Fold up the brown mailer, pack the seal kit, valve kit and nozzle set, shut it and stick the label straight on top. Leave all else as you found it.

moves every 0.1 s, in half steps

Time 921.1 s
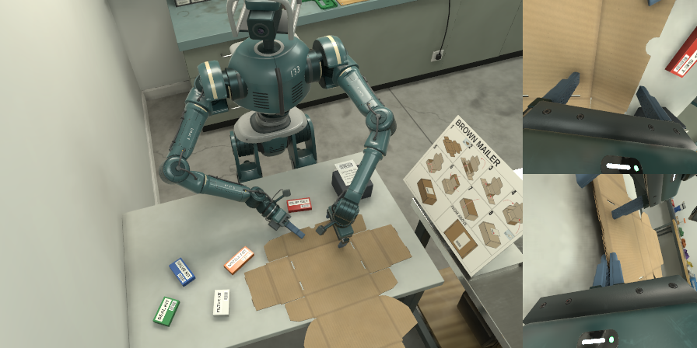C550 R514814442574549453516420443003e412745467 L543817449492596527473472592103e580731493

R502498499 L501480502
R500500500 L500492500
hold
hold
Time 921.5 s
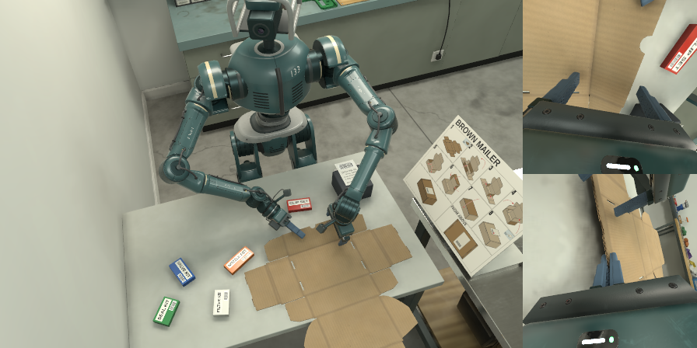C550 R515814442573550454517421442003e413744466 L543815450492596528473471592103e581729493

hold
hold
hold
R498504501
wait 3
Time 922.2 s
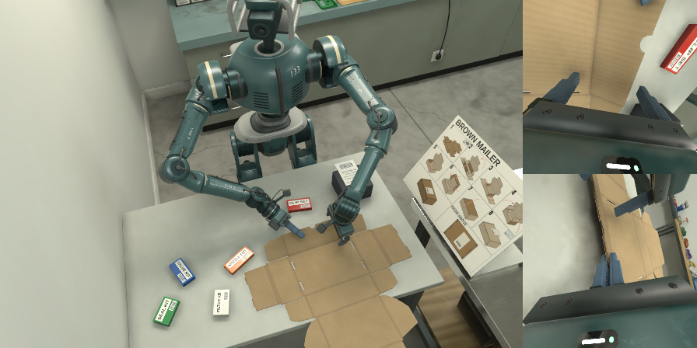C550 R515814442574550454517421442003e413744467 L543815450492596528473471592103e581729493

L500476504502492508460
L501448506504482516460
L504426507504476521460
L503420510504474525460
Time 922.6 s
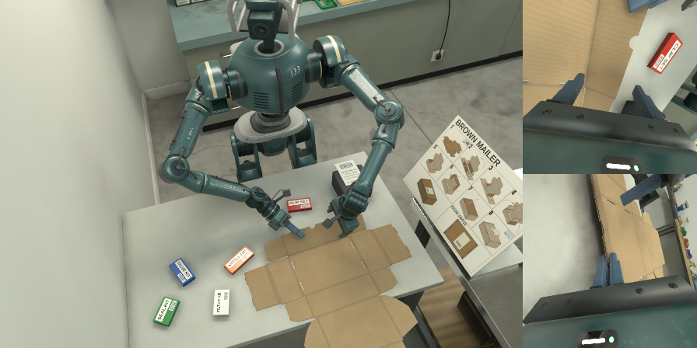C550 R514814442574550454517421442003e413744467 L543805451480594528466466588083e588726496

R501496502496500500500 L504416512505474527468
R500488504487500497500 L506418512506474526500e557470541
R498478505481500494500 L511420517506472526500
R498472505478500491500 L517422521505472527500
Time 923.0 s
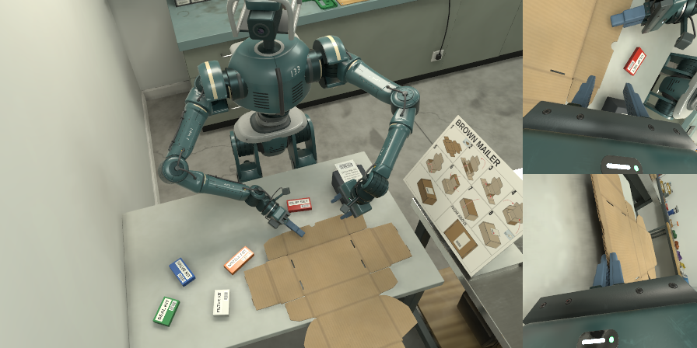C550 R514812443574545451516417447003e411746468 L544790453460588525458458580051e600720505

R500470504476500492500 L522424522504474525500
R500470504474500493500 L525426523505474524500
R498470505473498491500 L526426525506474526500
R498466505473498491500 L527426527505472527500
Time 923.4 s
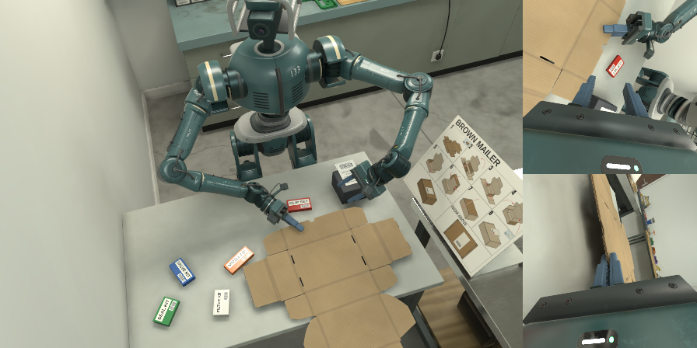C550 R514805444577529443510407465003e408750471 L550772459438576517451445568051e612717518

R498456505473498491500 L529424526505472527500
R497444504473498491500 L528424524506474526500e537488569
R496434502480498492500 L527424522506474526500
R497424504486496494500e482468496 L528426524504474525500
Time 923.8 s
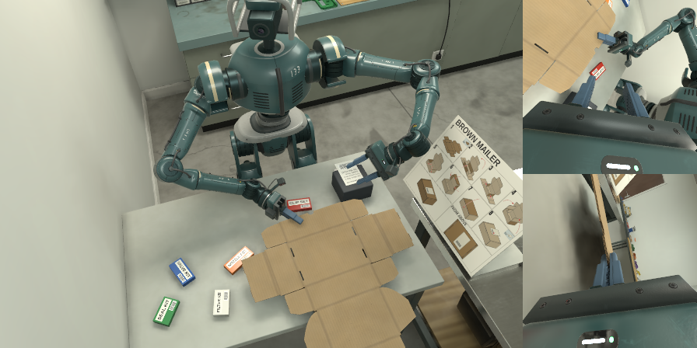C550 R513794445579515441505402482003e405749472 L555755464422562505450433555051e621715533

R495418503488496495500 L533430526504474525500
R494418505491494496500 L537436528505474527500
R490418507491492496500 L544448534506474526500
R490418507488492495500 L551460539506474526500
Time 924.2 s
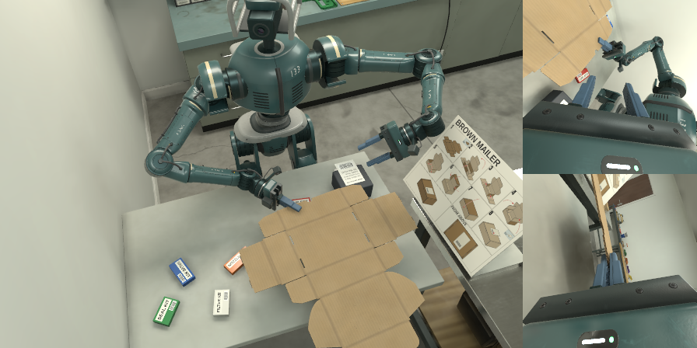C550 R512777446582509444503401488003e399740472 L563742470412547490454422543051e626716549

R489418510488492495500 L557468543504472525500
R489418510487490493500 L561472545504472525500
R486420512485488492500 L562474547505474527500
R483422511485488492500 L561474545505474527500
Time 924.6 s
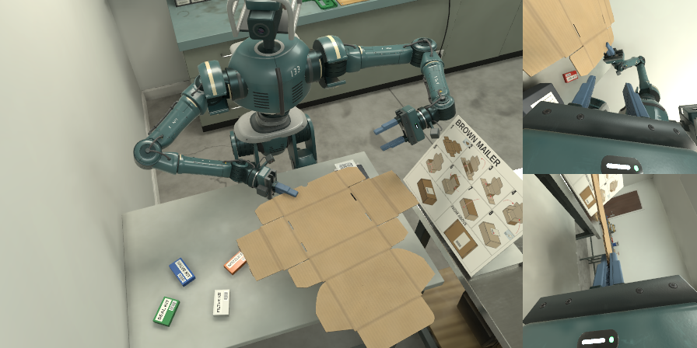C550 R509759449586501450500400498003e392733475 L576735479409530472462413531051e627718570

R479424513487484491500 L563474544505474524500
R479430517487480491500e458474532 L562476543505474524500
R479446515489482492500 L552484536504474525500
R480460514492484493500 L539496525504474525500
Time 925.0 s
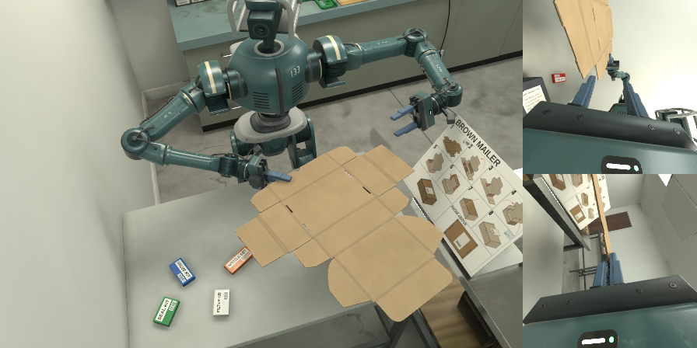C550 R505745452592492462494400506003e383727482 L589730488412515455473406521051e624719587

R484478513495486494500 L516516505504474525500
R487490509496488496500 L497534490505476522500
R491498505 L487540482505480518500e496508511
L487534482503486514500
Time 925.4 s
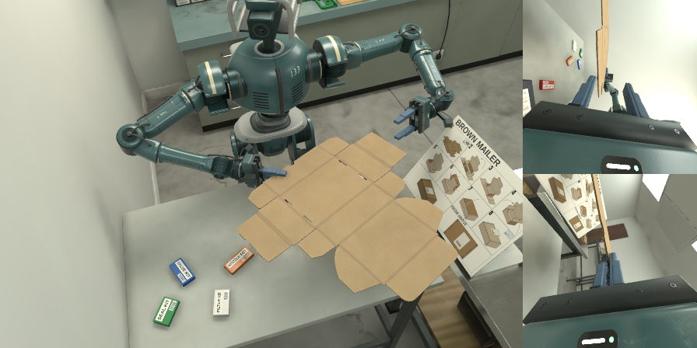C550 R502742454595490471492401508003e380727486 L590736487420502440486402515051e622720593

L490520489502492508500
hold
L500502500
hold
hold
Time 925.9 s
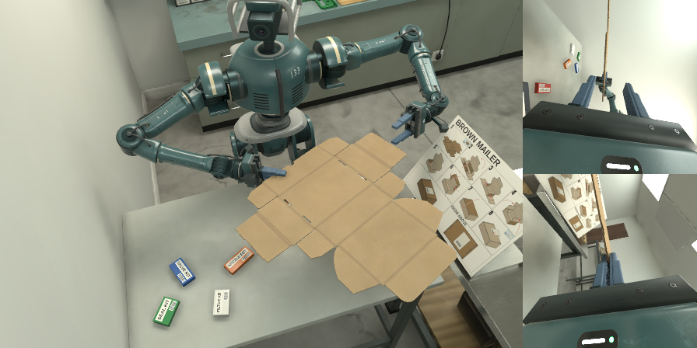C550 R502742454595489470491401508003e379728486 L589738486422500438489401513051e622720593

hold
hold
R502496499
hold
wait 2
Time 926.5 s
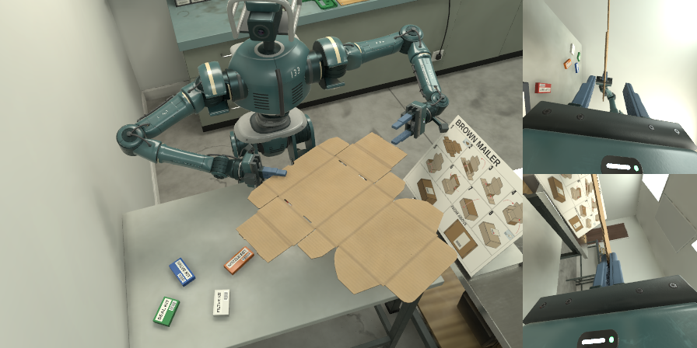C550 R502742454595489471492401508003e379727486 L589738486422500438489402513051e622720593

R478492496 L468502485507500505483
R454484489 L437504469515500512500
R445480485 L417502455516500514500
R453484488 L413502448513500512478
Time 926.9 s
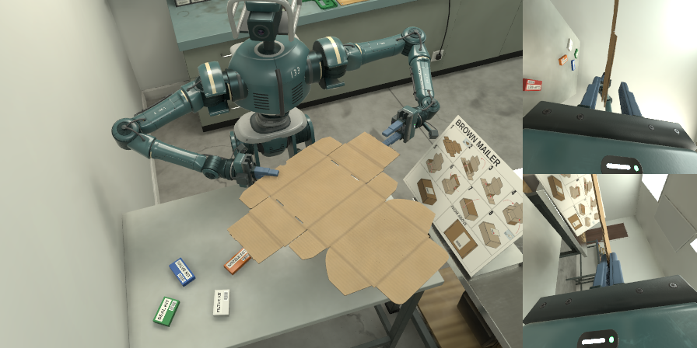C550 R495739452595489471492401508003e375725492 L578739480422500438496400505034e624720587

R471490492 L422504448508500507500
L439502455e513498442
L464500473e507496465
Le503498487
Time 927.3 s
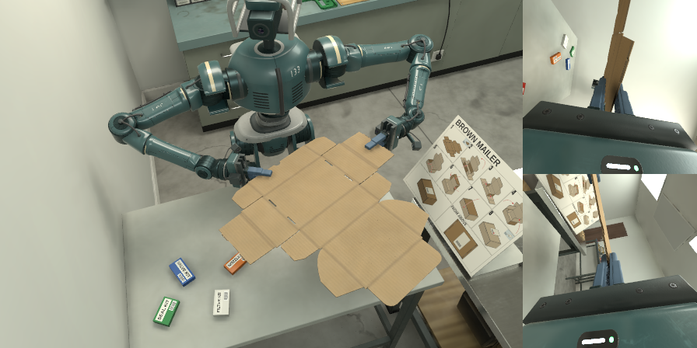C550 R491738451595489471491401508003e373723495 L564739471422500438499400502016e627720576

hold
L503498501500500500484
hold
hold
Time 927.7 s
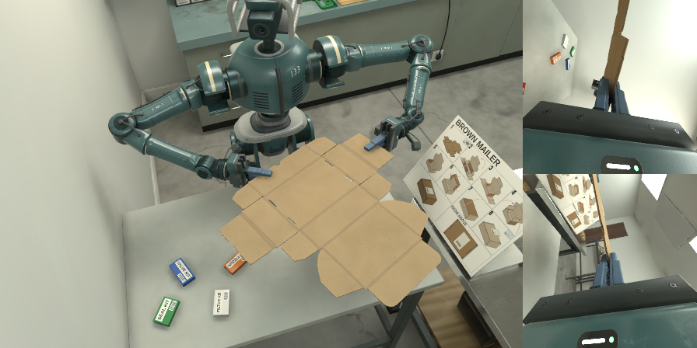C550 R491738451595490471492401508003e373723495 L564739471422500438499400502007e627721576

hold
L500500500501500497500
L500498500506500490500
L498494501513500482500
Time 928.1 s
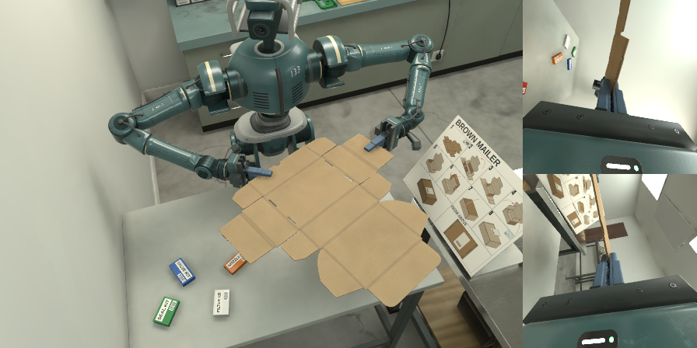C550 R491738451595490471492401509003e373723495 L564739471422503438496400500002e627720576

L498490501520500474500
L497490499523500470500
L497490499523500470500
L497492499523500470500
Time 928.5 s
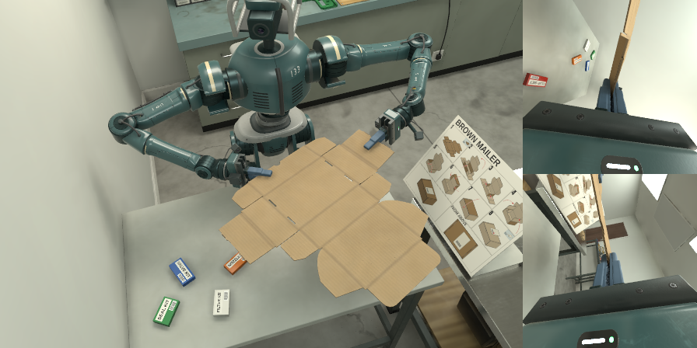C550 R491738452595490471492401509003e373723495 L564737471425528440477404484002e627719576

L495492498525500469500
Re501500497 L495494498525500469500e503478462
L494494496525500469500
L496494496524500468500
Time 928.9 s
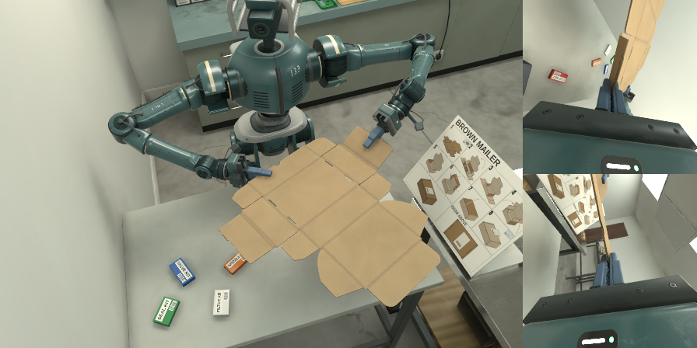C550 R491738452595490471492401509003e373723495 L564734471434553446458415468002e627715569

L493494495524500468500
L493494495523500470500e494460440
L491494496523500470500e491454442
L491496496525500469500
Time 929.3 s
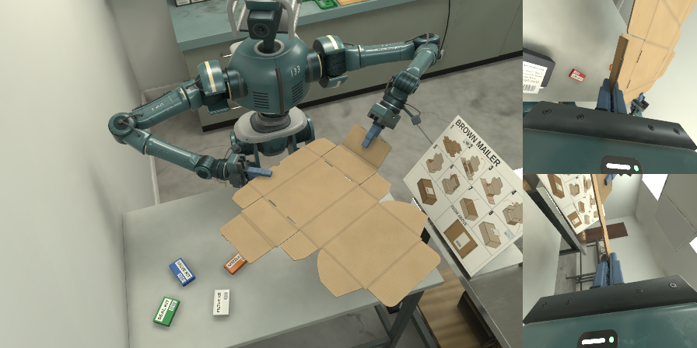C550 R491738451595490471492401509003e372723496 L563733470449575457441433455002e627707557

L491496496525500469500
L491498496523500470500
L488498495523500470500
L488498495524500472500
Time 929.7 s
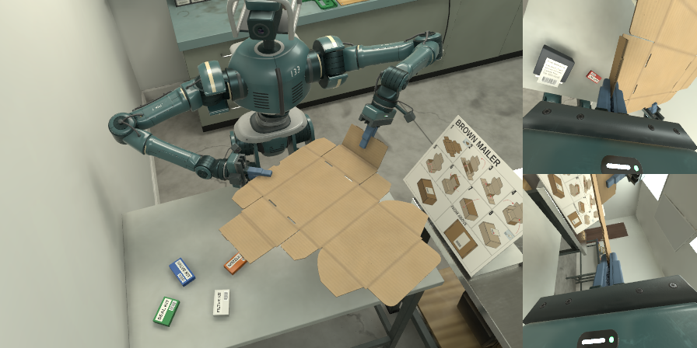C550 R491738452595490471492401509003e372723496 L561732468468590471429457444002e622698544

L488498495524500472500
L489500496521500476500
L495502498507502492500
L499504503492502511500
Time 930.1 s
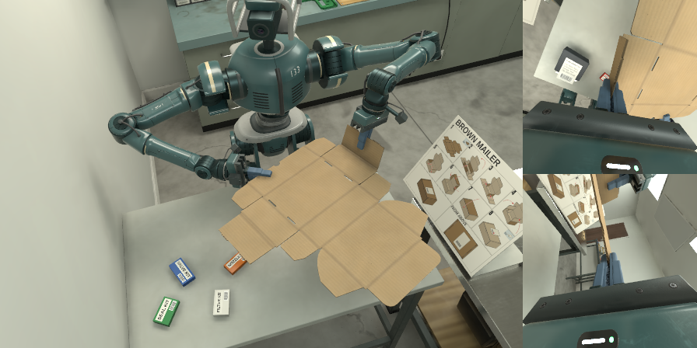C550 R491738451595490471492401509003e372723496 L560731467483597483424476440002e616691534

L505506506482502522500
L506506508480502526500
L505506506479502529500
L504506504479502529500
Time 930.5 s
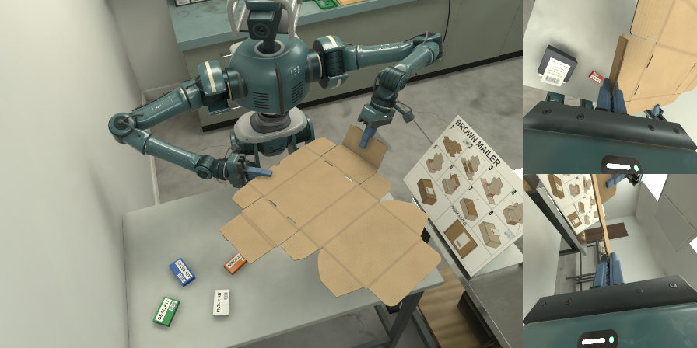C550 R491738451595490471492401509003e372723496 L561732469466589470430455445002e623699545

L505506506478502527500
L505506506478502527500
L504506504478502527500
L504506503480502523528
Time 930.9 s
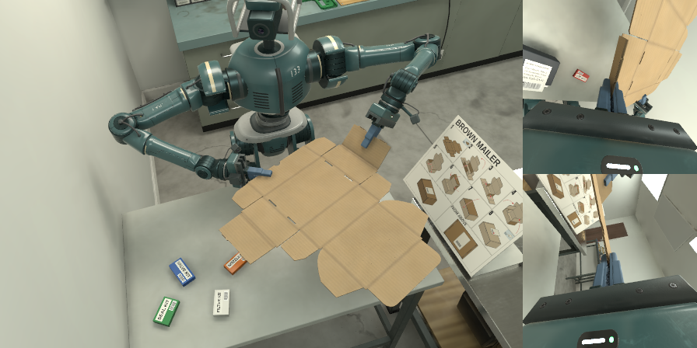C550 R491738451595490471492401509003e372723496 L563733470449574457441433455002e627708558

L501504502488502515500
hold
L500500500
hold
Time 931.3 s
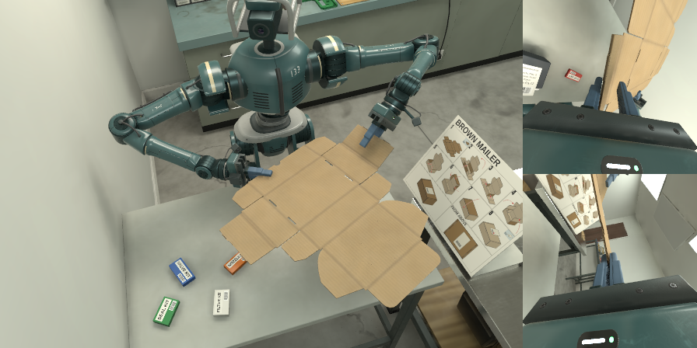C550 R491738452595489471491401508003e373723495 L563734470443568453446427460030e627711561

hold
L505500497500498500505
L526496476499500503500
L552492456496500506505e499494489
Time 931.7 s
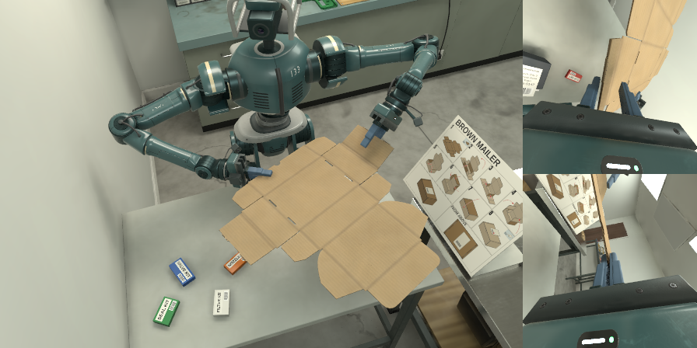C550 R491738452595489471491401508003e373723495 L565733468443567453446426459035e627711561

L574490447492500511500
L587488447487500513511
L587488447483500520500
L577490443480502526507
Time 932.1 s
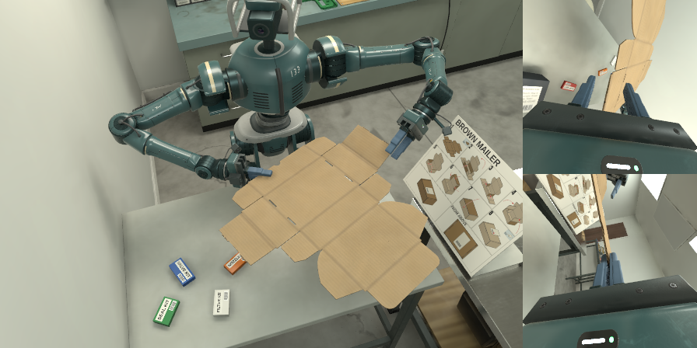C550 R491738452595489471492401508003e373723495 L582731457436557448454418466051e627712559

L553498442480508528500
L528506444480516528503
L511512450482520527500
L504514455485522528503
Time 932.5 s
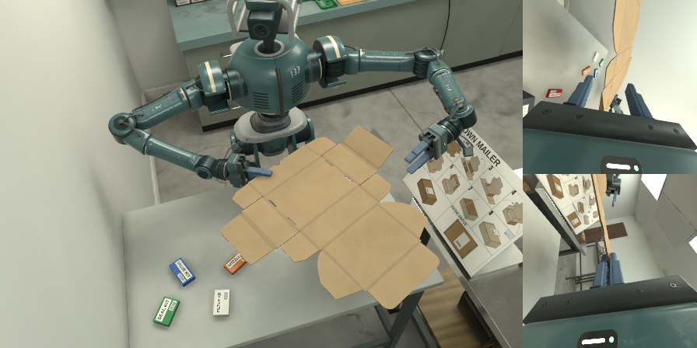C550 R491738451595489471492401508003e372723495 L589732445421535449471406482059e626717547

L503514461487524527500
L501516462486524525503
L499516462486524525500
L498516465487522522500
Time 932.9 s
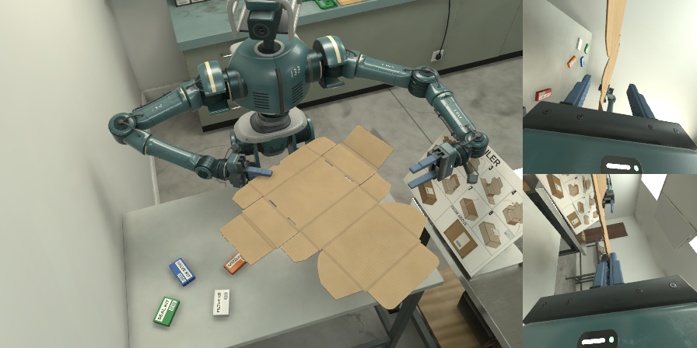C550 R491738451595489471492401508003e373723495 L590735436408513463488401495065e619724529

L498514470489518519500
L498510479494512514500
L499506489497506508500
L501502497499502503500
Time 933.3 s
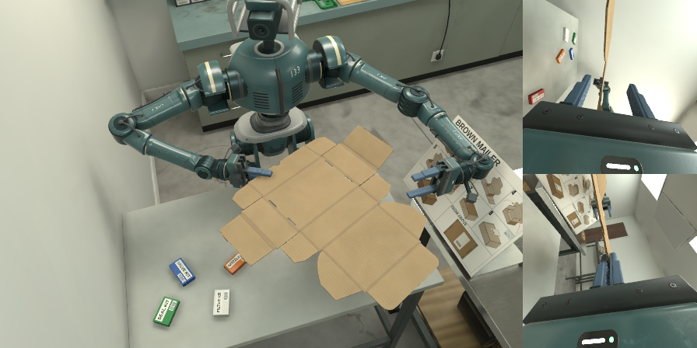C550 R491738451595489471492401508003e372723495 L589737432404501472498400501065e609729515

hold
hold
R500492500 L476506492507500505468
R500484500 L450510485514500511500
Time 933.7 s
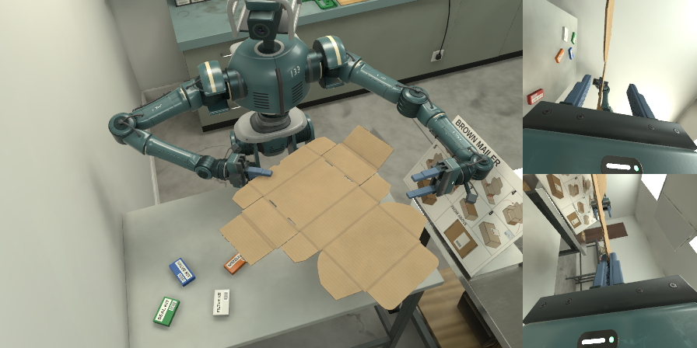C550 R491737452595489471491401508003e372723495 L587737431404500472500400500062e609729514

R500486500 L429510480512500510500
L420506475
L415502473e496496497
L419500476500500500482e494496492
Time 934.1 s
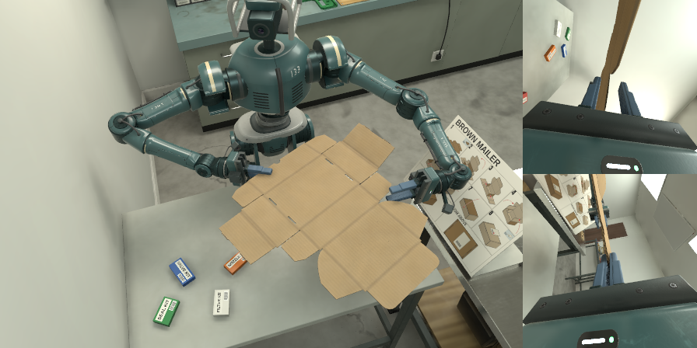C550 R491736452595489471491401508003e372723496 L571739426404497472504400495033e609731515

L432498481
L450498485
L471498492
hold
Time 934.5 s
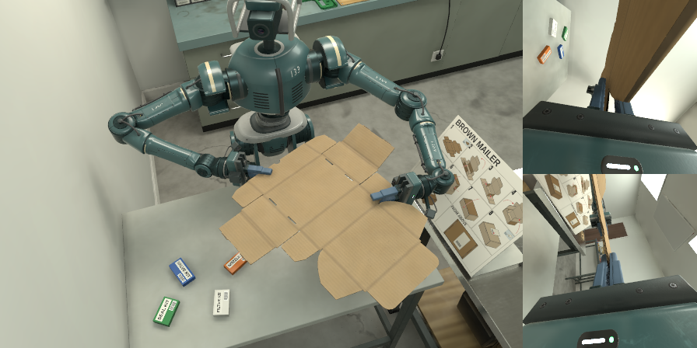C550 R491736452595489471492401508003e372723496 L559739423404497472504400495017e607731513

hold
L502500499500500500483
hold
hold
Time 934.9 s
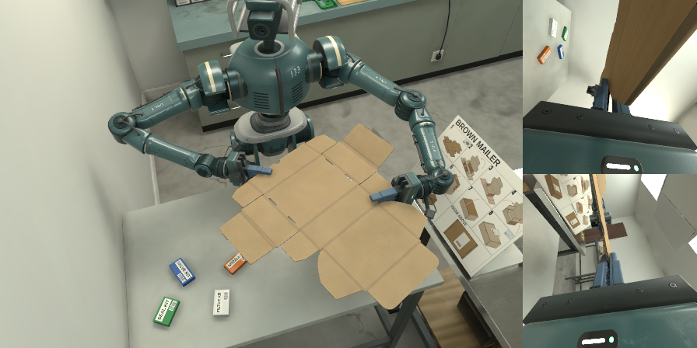C550 R491736452595489471492401508003e372723496 L559739423404497472504400495010e607731513

hold
hold
hold
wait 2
R503488501510502506500 L502502499493500495500
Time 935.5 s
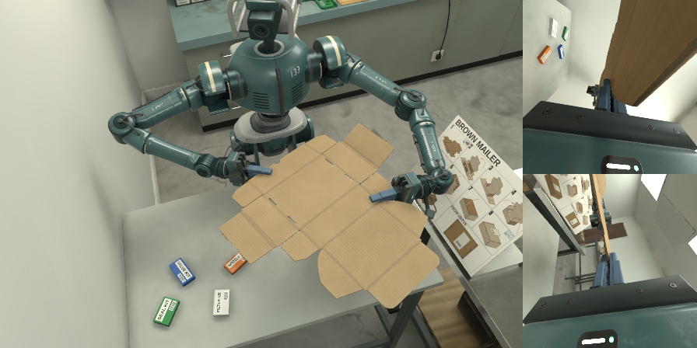C550 R491736452595490471492401508003e372723496 L559739423404498472504400495003e607731513

R505478502518502513500 L504504498488502490500
R505476502518502513500 L502504499488502490500
R506480499513502509500 L500504500489502492500
R506482499513502507500 L500504500489502492500
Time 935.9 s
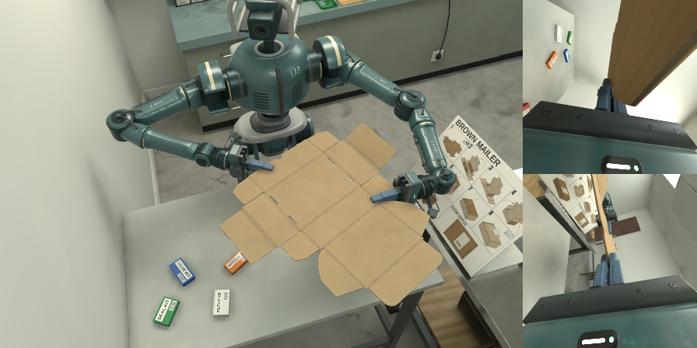C550 R493731452595504469503400495003e372721497 L560739423404501473498400503003e606730512

R507484505513500507500 L498502501489502492500
R508480503515502508500 L498502501486504489500
R515472499522504513500e512500480 L501504502481504485500e496496493
R521468496529506517500 L502504504475506481500
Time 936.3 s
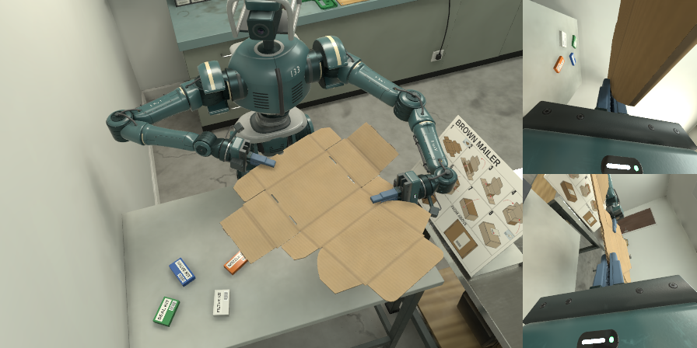C550 R494727452593519468513403481003e372720495 L561740423403506475491401513003e606730511

R521468496532506520500 L498504505474506480500
R520466495532506520500 L495502507472506480500
R521468492530506520500 L493500508472506480500
R524472490532506520500 L496500509470506481500
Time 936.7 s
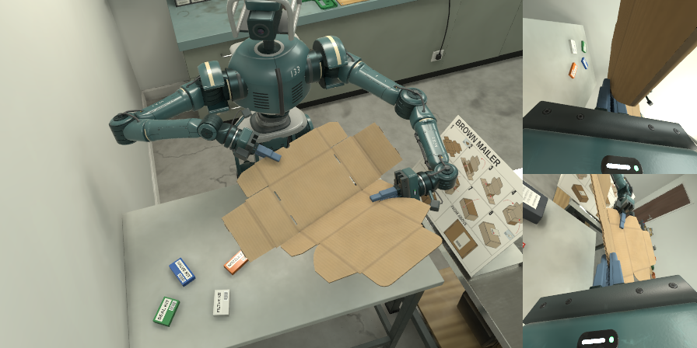C550 R498720451587540472527413459003e379715487 L560740424404515477478408532003e607728511

R526474489532506520500 L495500512470506481500
R526476489532506520500 L493498513470506481500
R525478487532506520500 L494496514469506482500e516484519
R527480486534506519500 L494494514469506482500
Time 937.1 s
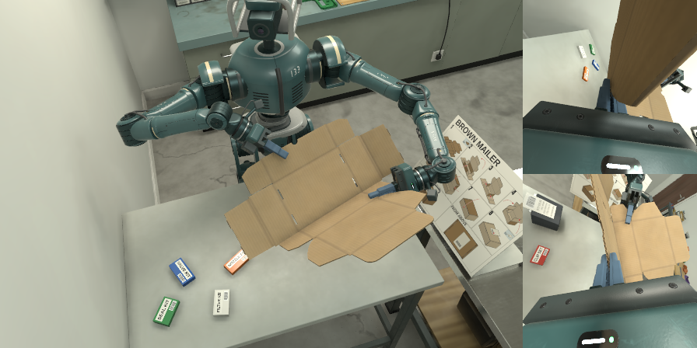C550 R503715449579559481537430439003e389708477 L560741427406524476467421552003e609726514

R529482486534506519500 L495494516469506482500
R529484486534508519500 L495496516467506483500
R529488486534508519500 L496496518468506485500
R529490486534508519500 L496496520468506485500
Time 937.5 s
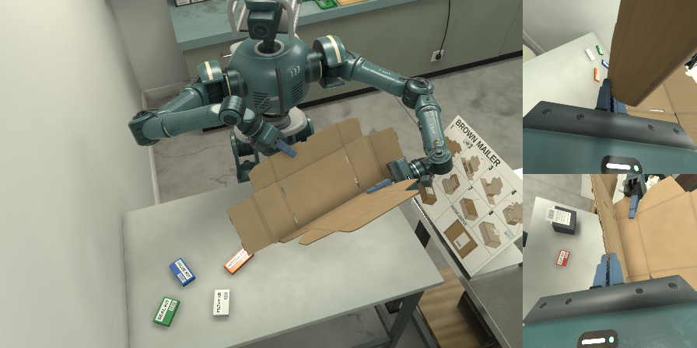C550 R508711447568573494543454423003e403701469 L559740430409532475460440569003e613724519

R528494484534508519500 L496494520469504487500
R528496484534508519500 L498496519469504487500
R529500483536508518500 L498496519470506488500
R529502483536508518500 L501498520470506490500
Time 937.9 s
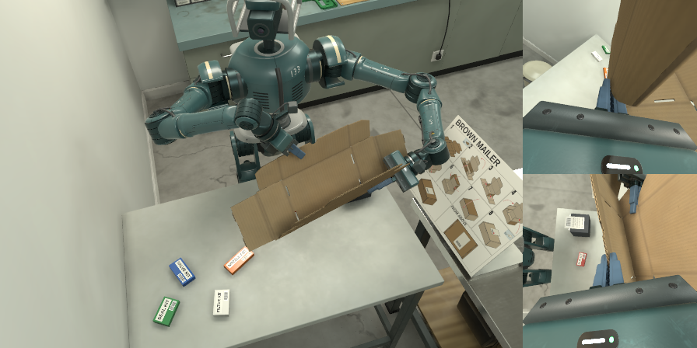C550 R514709444558580512545480413003e417696464 L559741434412537471457462582003e617723524

R529504486536508518500 L503498519473504491500
R529506486536508518500 L505496518475504495500
R527508486536506518500 L505498515478504496500
R528512488536506518500 L508498512483504497500
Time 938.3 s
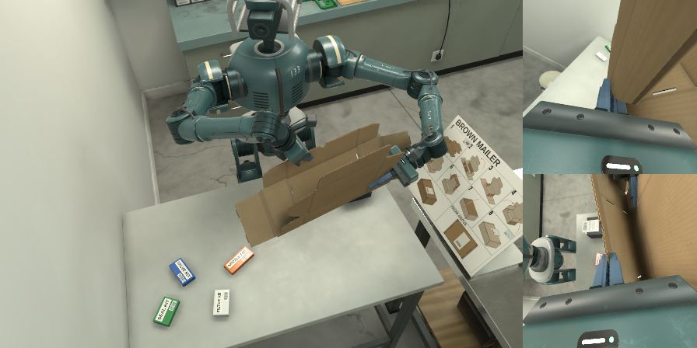C550 R518709442549582529544506410003e433694462 L560741438414539468457477588003e619724529

R528514488534508519500 L512500510488504499500
R530522496530508516500 L518496504489502501500
R529540517524508512500 L533482495488502499500
R527560536513508507500e493526490 L543460487485502496500
